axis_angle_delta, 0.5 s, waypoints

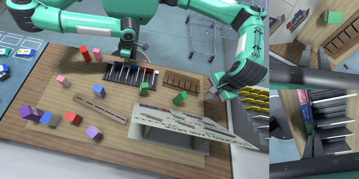R 430 3 126, 0 0 -100, 99 -16 0, 2. L 655 396 196, 0 0 -100, -95 -30 0, 18. Base. Camera 876 19 728, -39 5 -92, -3 100 7

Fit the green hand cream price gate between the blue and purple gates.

right position: 0.1 -0.1 -0.8; rotation: -0.96 -0.29 -0.01 0.5; gripper: 0.0
left position: 0.0 0.0 0.0
base: 0.0 0.0 0.0
